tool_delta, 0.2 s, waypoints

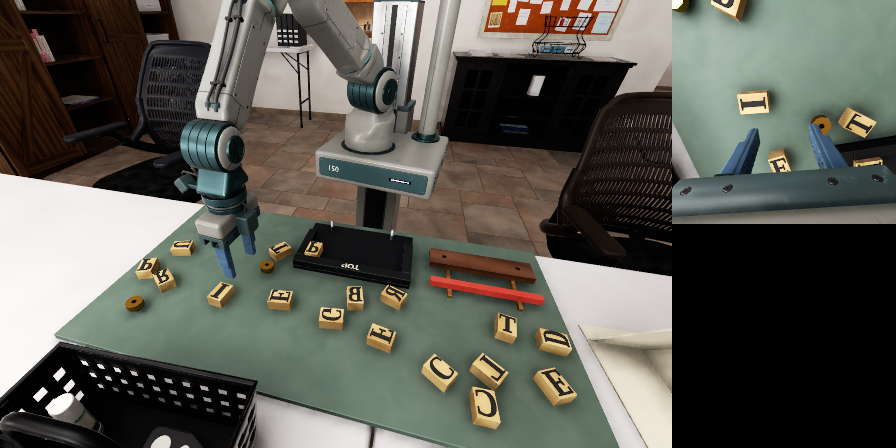R -178 387 433, 0 100 1, 33 -1 94, 58. Base. Camera 476, 1 57 82, 100 -1 0

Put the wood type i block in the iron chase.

R525465516501500503500 B500500500
